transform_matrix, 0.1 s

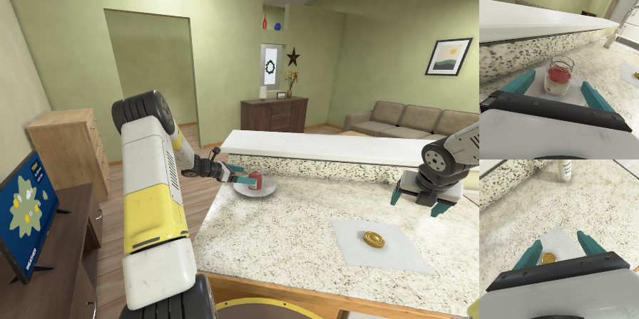R 565 -340 150, 52 -20 -83, -35 -94 1, 84. L 739 209 80, 60 -71 -38, -76 -65 0, 110. Camera -47 25 526, 88 24 -41, 27 -96 0
right matrix: 0.781 -0.346 0.519 0.565 -0.283 -0.938 -0.200 -0.340 0.556 0.009 -0.831 0.150; gripper: 0.084
left matrix: 0.241 -0.763 0.600 0.739 -0.288 -0.646 -0.706 0.209 0.927 -0.003 -0.376 0.080; gripper: 0.110

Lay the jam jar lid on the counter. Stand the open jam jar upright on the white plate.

right matrix: 0.781 -0.346 0.519 0.565 -0.283 -0.938 -0.200 -0.340 0.557 0.009 -0.831 0.150
left matrix: 0.242 -0.766 0.596 0.716 -0.289 -0.643 -0.710 0.237 0.926 0.000 -0.376 0.117
